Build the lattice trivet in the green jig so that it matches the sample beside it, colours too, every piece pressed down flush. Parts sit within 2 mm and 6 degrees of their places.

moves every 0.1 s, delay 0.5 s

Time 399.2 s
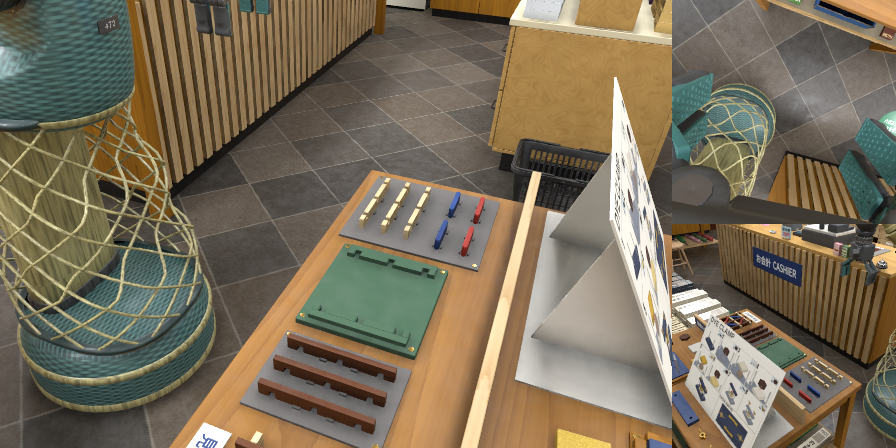C536 R461564467500600500463500407112e358466419

hold
R501502501500501500500
R504504500500503500500
R509510500500507500500
R515516501500511500460
R520521501500515500460
R523524500500517500460e528500511
R523526499500518500460e529502511
R523527500500519499460e530502513
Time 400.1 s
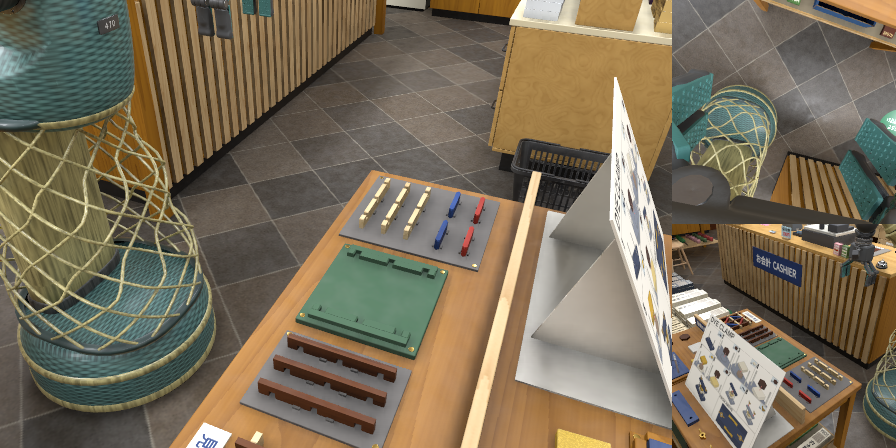C536 R463566467500600501458500409112e361466420

R524526501500519499500e530502514
R524526500500518499500e530503515
R524527500500518499500e531504515
R524527500500519499500e531506515
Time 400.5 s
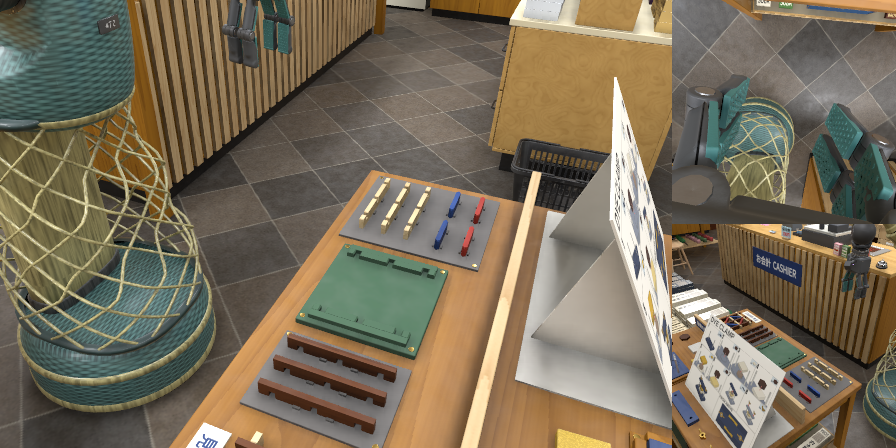C536 R474578467499600501434500425035e373466426

R524526500500519500500e531507516
R524526500500519500500e531509516
R524526500499519499500e530510516
R524527500500519499500
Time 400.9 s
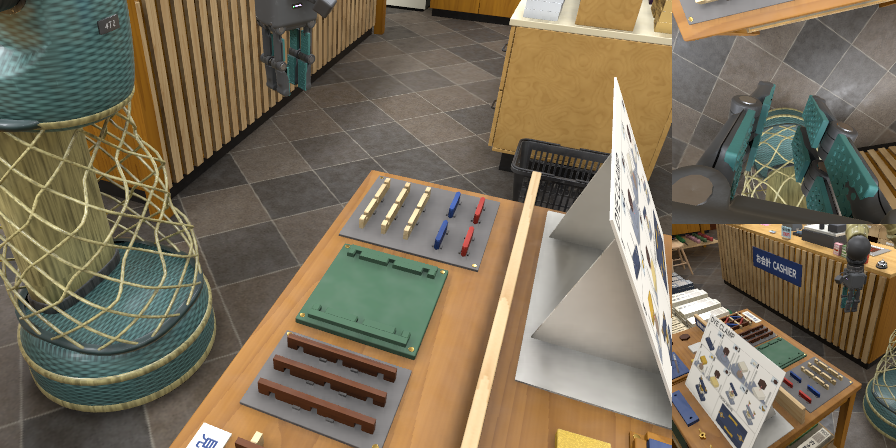C536 R483588467500600501418500443028e387467432

R523527500500519499500
R524526500500518499500
R524526501500518499500
R524527500500519500500e529517514
